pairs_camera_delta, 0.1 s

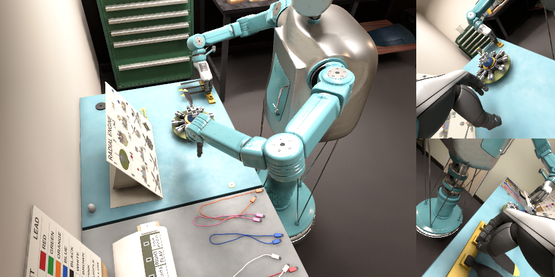R -4 -237 1510, 3 67 74, 28 71 -65, 10, tips 15 34 124, 21 59 126, 4 60 125. L -47 28 1148, -1 69 72, 36 68 -64, 63, tips 15 -8 125, 22 -86 126, 4 -85 125. Base. Camera 962, 2 -69 -72

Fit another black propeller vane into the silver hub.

R: position x=-1 y=-8 z=-8 rotation rx=+0.0 ry=+0.0 rz=+0.0 grip=-10 thumb thumb_x=+1 thumb_y=+10 thumb_z=-3 index index_x=-1 index_y=-8 index_z=-2 middle middle_x=+0 middle_y=-3 middle_z=-1 | L: position x=+0 y=+0 z=+0 grip=+1 thumb thumb_x=+0 thumb_y=+1 thumb_z=+0 index index_x=+0 index_y=+0 index_z=+0 middle middle_x=+0 middle_y=+0 middle_z=+0 | base forward=+0 left=+0 turn_left=+0.0
